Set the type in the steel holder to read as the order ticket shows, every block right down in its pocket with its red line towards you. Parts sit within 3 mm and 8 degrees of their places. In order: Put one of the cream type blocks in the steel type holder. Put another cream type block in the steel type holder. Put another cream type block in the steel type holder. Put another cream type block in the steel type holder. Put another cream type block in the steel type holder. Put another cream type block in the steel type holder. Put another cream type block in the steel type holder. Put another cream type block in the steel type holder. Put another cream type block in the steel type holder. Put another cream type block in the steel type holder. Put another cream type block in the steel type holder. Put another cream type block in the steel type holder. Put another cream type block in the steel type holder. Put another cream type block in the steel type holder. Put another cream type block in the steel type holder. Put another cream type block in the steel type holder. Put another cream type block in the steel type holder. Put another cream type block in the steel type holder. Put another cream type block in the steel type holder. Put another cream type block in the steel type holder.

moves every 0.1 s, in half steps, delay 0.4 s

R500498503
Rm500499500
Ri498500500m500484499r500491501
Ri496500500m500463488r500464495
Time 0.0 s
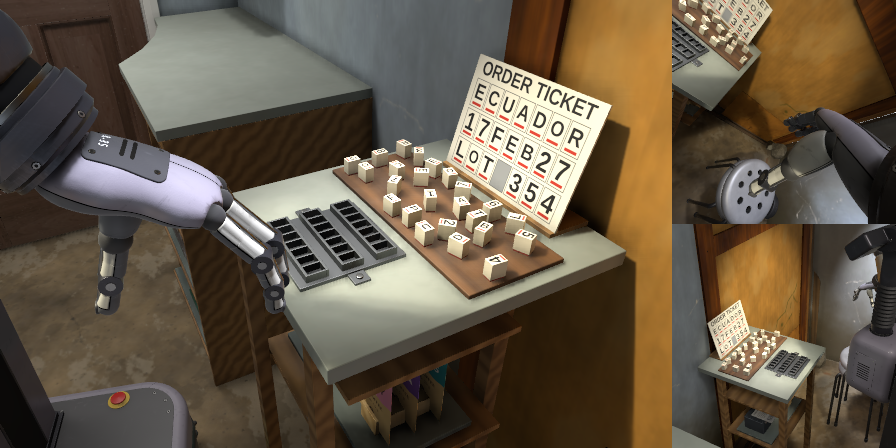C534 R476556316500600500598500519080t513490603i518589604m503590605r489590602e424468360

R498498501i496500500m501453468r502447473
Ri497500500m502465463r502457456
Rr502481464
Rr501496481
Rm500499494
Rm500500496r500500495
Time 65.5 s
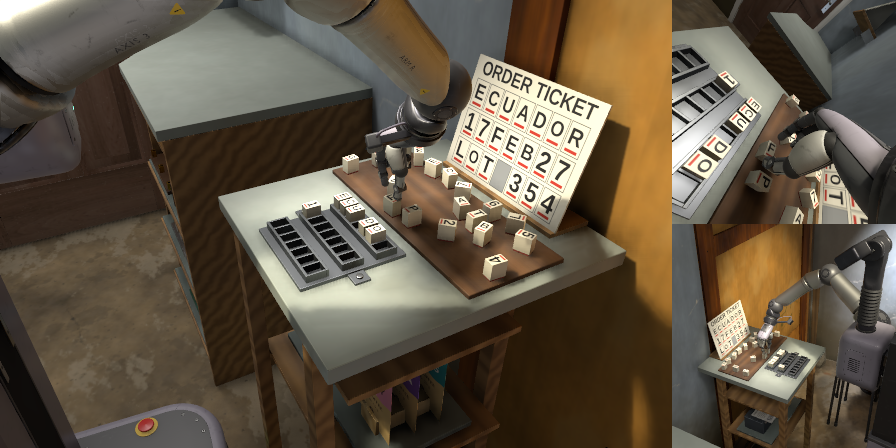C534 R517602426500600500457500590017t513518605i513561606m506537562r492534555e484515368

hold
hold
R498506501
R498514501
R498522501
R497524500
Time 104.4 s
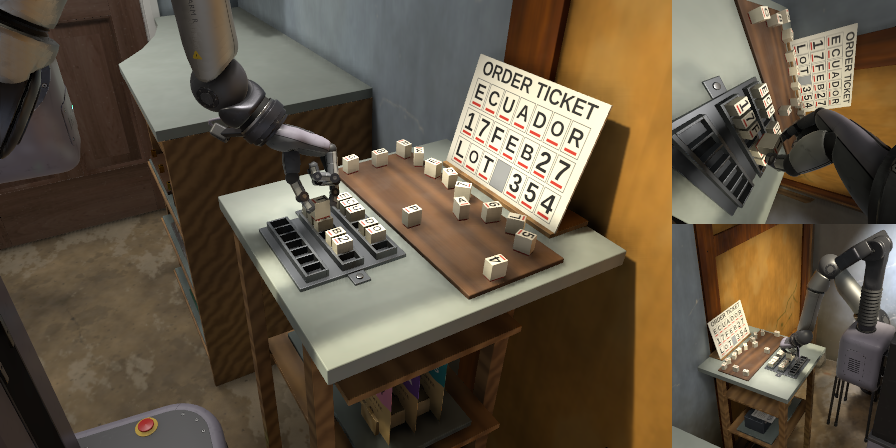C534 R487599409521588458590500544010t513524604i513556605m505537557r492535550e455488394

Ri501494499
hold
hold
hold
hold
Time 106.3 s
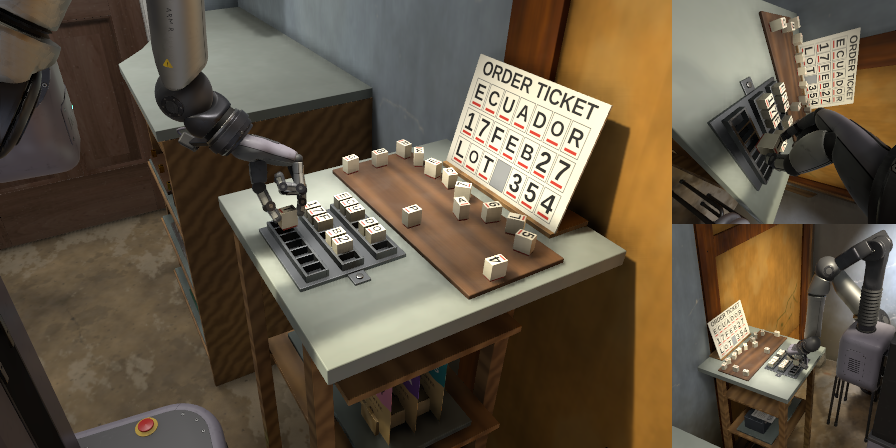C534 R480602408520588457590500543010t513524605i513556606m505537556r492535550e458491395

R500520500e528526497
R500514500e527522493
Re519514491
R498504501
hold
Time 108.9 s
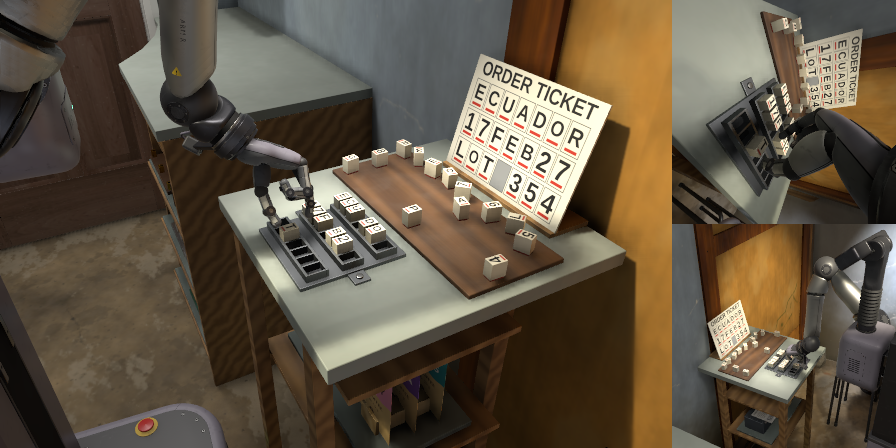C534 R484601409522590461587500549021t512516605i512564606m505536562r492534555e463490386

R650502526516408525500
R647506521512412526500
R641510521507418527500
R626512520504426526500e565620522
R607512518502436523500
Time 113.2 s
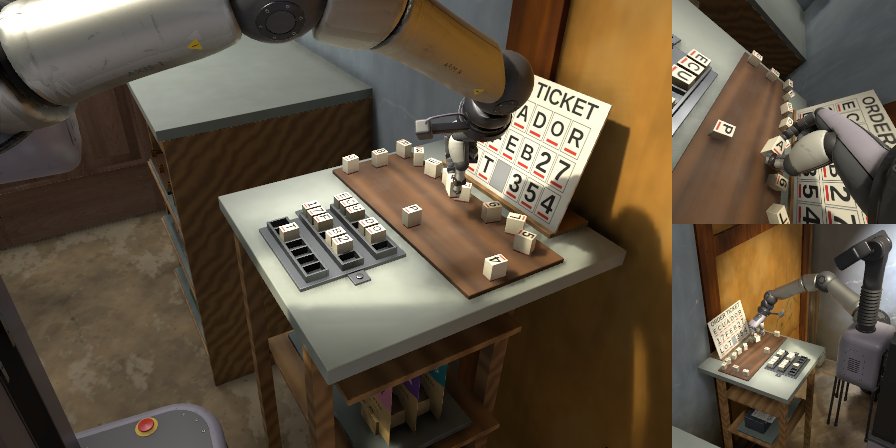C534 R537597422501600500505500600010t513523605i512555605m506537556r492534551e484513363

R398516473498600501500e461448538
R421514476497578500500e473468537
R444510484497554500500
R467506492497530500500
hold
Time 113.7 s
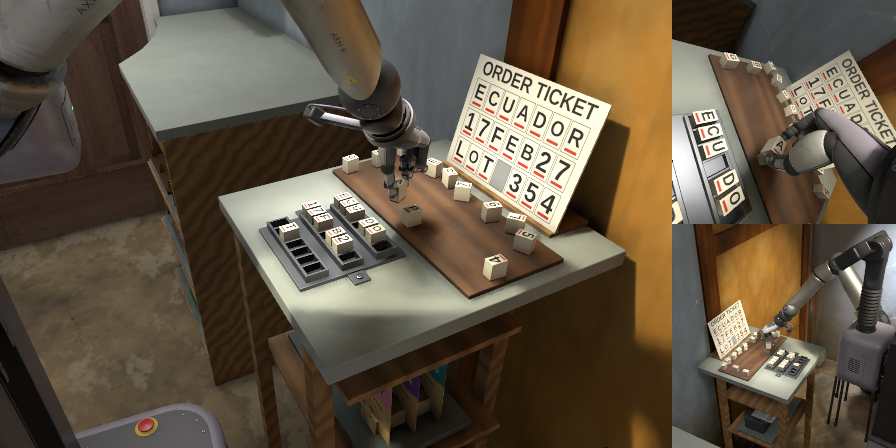C534 R515598418500600501571499571011t513523605i512555605m506537556r492535550e473495363

hold
R498500501500502500500
hold
hold
R498502501
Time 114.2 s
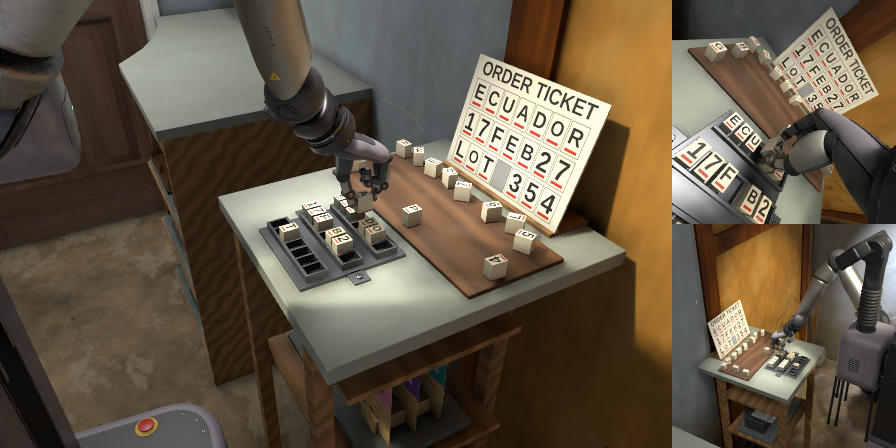C534 R506600415500600500589500545011t513523605i512555605m506537556r492535550e470493367

R498508501
R498516501
R498526501
R497530500
R497532500
R498530501
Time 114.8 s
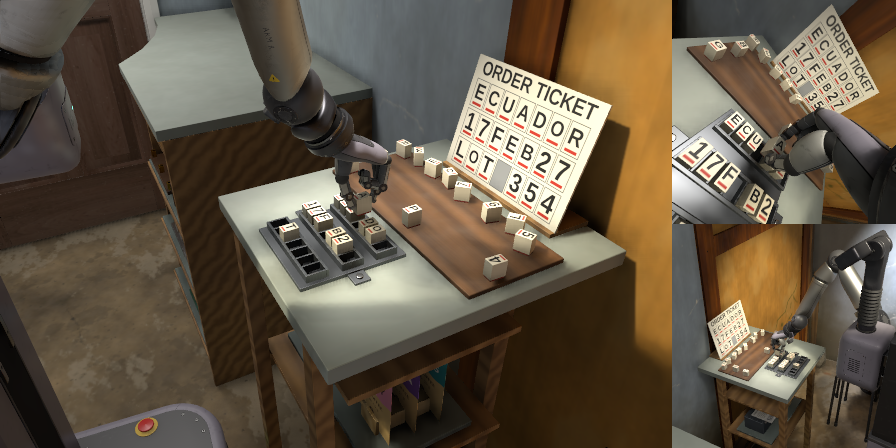C534 R506601415500600500589500545011t513523605i512555605m506537556r492535550e471494367

R498526501
R498520501
R498514501
hold
hold
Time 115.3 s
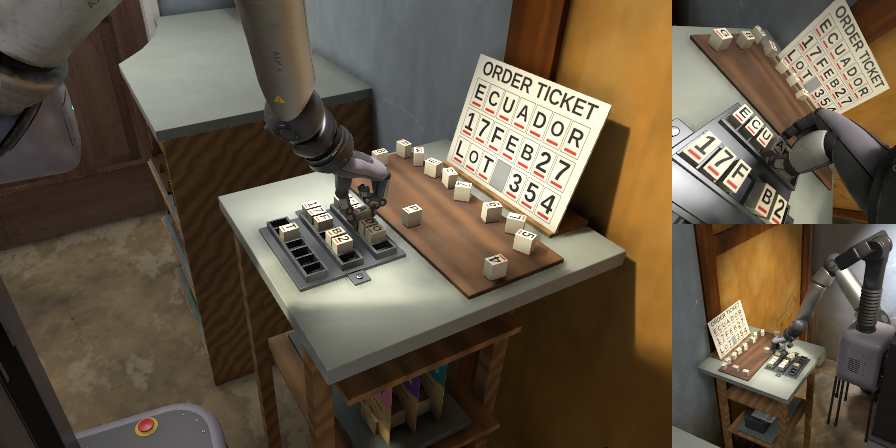C534 R506607415500600500589500545011t513523605i512555605m506537556r492535550e476499367

hold
Rt500506499i501495499
Rt500502500i500498500
Rt500499500i500501500
R498500501t500498500i500502500
R498494501t500497500i500503500
R498482501t500496500i500504500
R500466503t500493500i500506500m500500502r500499502
R502452506500496500500t500495500m500499504r500499504
R510448525500486500500m500500505
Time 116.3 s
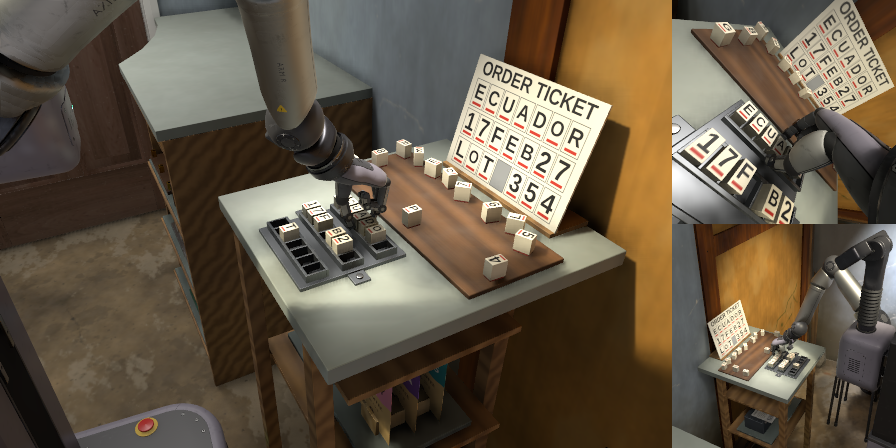C534 R506609415500600500589500545013t512521605i512557606m506537556r492535550e477501367

R523452548500474500500m500500504r500500503
R540466582499456498500r500500502
R555480609499440498500
R567492632500426500500m500500501
R572500643500418500500i500499500
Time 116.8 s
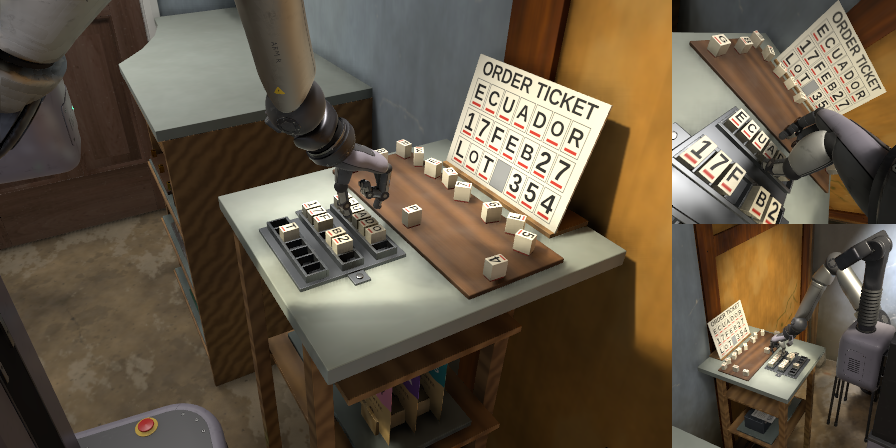C534 R507602417500600500588500548022t512515605i512563606m506537560r492534554e472494369

R575506646500416500500
R572512643500418500500
R564514629502426499500
R556516610502436499500
R544514587500450497500
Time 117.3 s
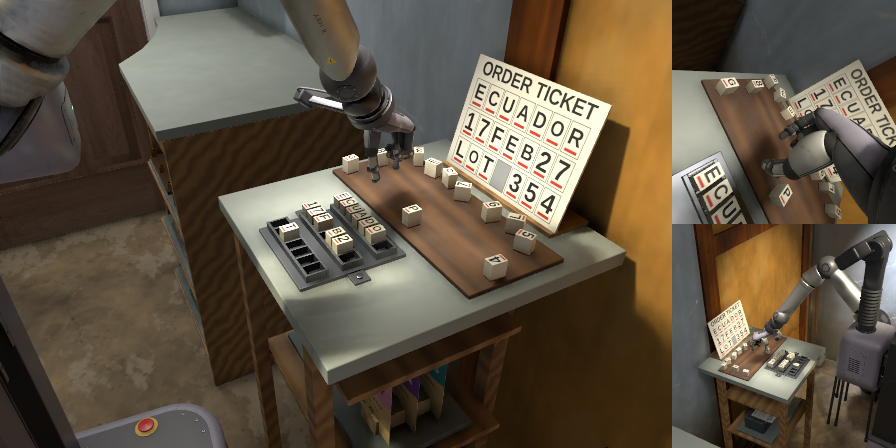C534 R519599440500600500559500581022t512515605i512563606m506537562r492534555e475503383

R530510562500464497500
R518504539500478497500
R509500519502488499500
hold
hold
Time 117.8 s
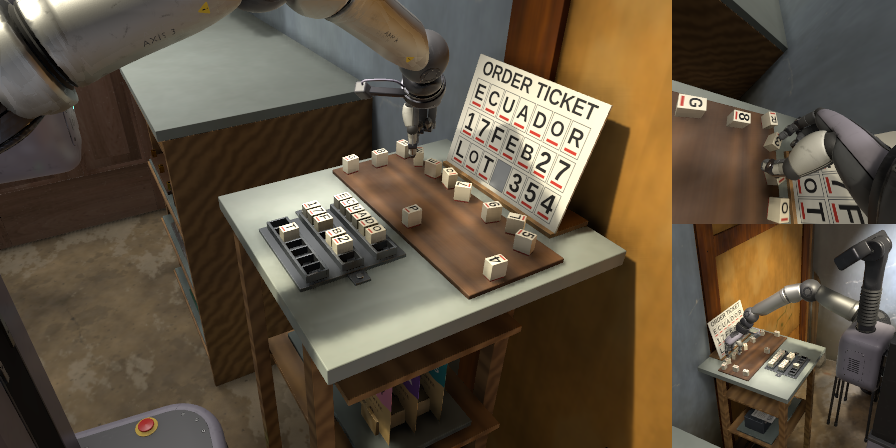C534 R531602463500600500516501599022t512515605i512563606m506537562r492534555e480528397

hold
hold
R497506500
R497514500
R497522500
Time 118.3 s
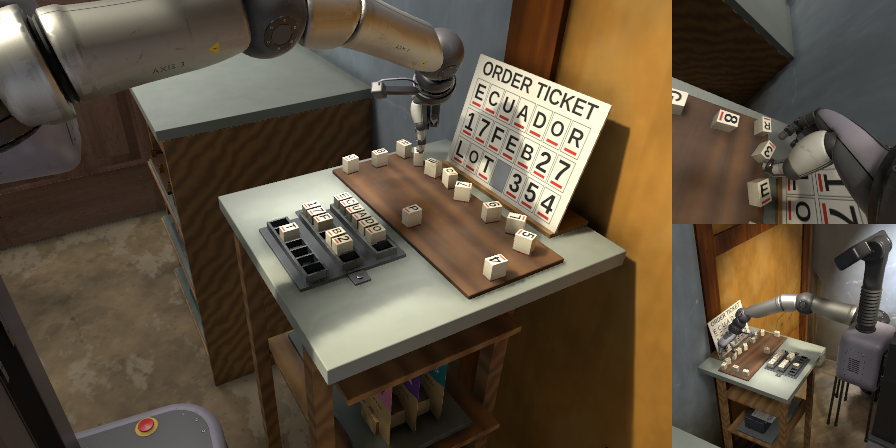C534 R533603467500600500509500600022t512515605i512563606m506537562r492534555e480534399

R497526500
R497522500
R497516500
hold
hold
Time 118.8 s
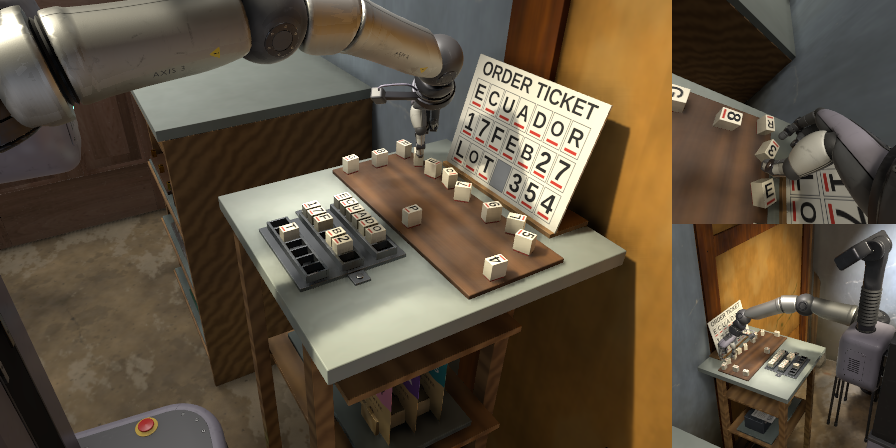C534 R533606467500600500509500600022t512515605i512563606m506537562r492534555e480536399

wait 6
Rt500510500i500491500
Rt500504499i500496499
Rt501508498i501492498m500500498r500500498
R497496500t500506500i500494500m499500500r500500501
R497490500t500503500i500497500r500500501
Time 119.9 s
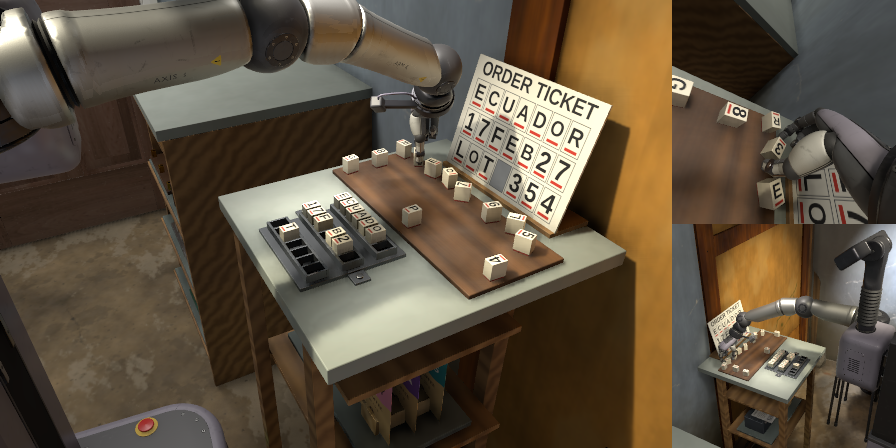C534 R533608467500600500509500600022t512515605i512563606m506537562r492534555e480538399

R497480500t500501500i500499500r500500501
R497466500t501503498i501497498m500500498r500500498
R496452498500498500500i501497499
R489446485500488500500t501507499i501494499m500500497r500500497
R476446468500472500500t500507499i500494499m500500497
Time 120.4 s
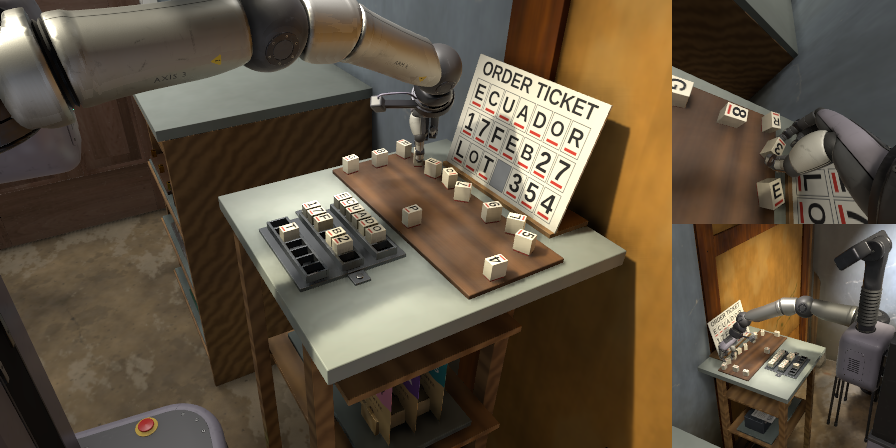C534 R533607467500600500509500600012t512522605i513556606m505537562r492534556e480536399

R455460439498446501500r500500498e510438456
R436474413497420500500t500506499m500500497r500500498e514442441
R417488390500398500500
R405494374500384500500
R399498366501376502500r500501499
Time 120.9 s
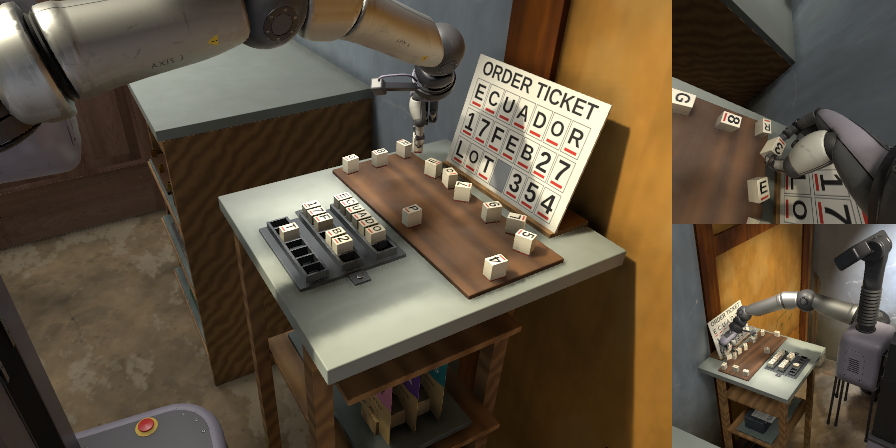C534 R531599464500600500501500600011t513523604i513555605m505537558r492534552e481527395

R397498360498372501500
R396498361498370501500
R397500360498370501500
R397506360498370501500
R398510361497372502500e481448467
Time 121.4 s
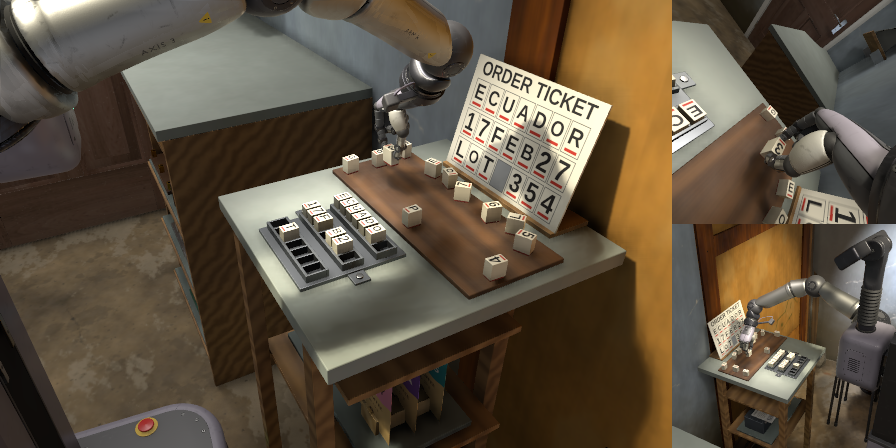C534 R515597441501600500435501576011t513523604i512555605m505537556r492534550e483517381

R406512371497382502500e477448475
R417512387497396502500
R439510416498422501500
R459508443498448501500
R478504469498472501500
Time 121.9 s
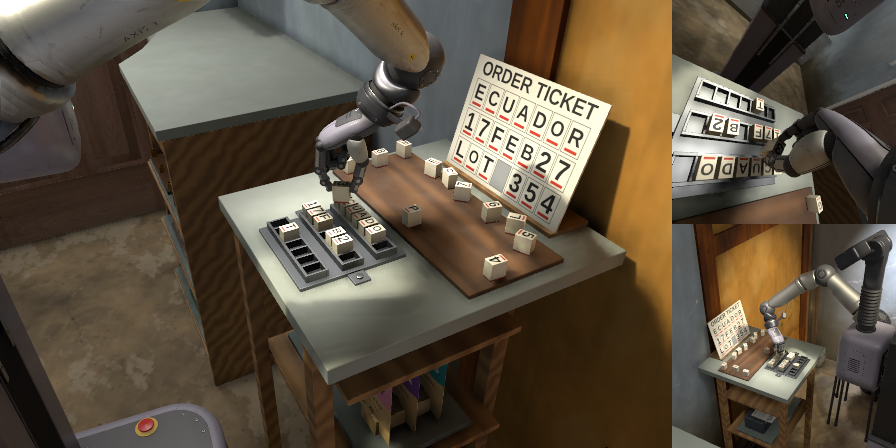C534 R495598414501600501400501499011t513523604i512555605m505537556r492535550e480507372

hold
hold
hold
hold
R498504501499498498500
